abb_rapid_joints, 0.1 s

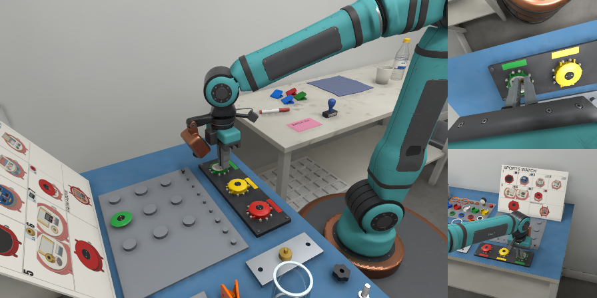R joints 15 -9 122 1 67 -26, 524 -120 836, 0 1 -100, -20 98 1, 9. Camera 707 527 1302, -23 -82 -53, -96 29 -3
MoveAbsJ [14.7,-8.8,121.9,0.6,66.7,-26.3], vmax, fine, tool0;
g_MoveTo 8.9;

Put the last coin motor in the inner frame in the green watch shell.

MoveAbsJ [14.8,-8.8,121.9,0.6,66.7,-26.3], vmax, fine, tool0;
g_MoveTo 20.9;
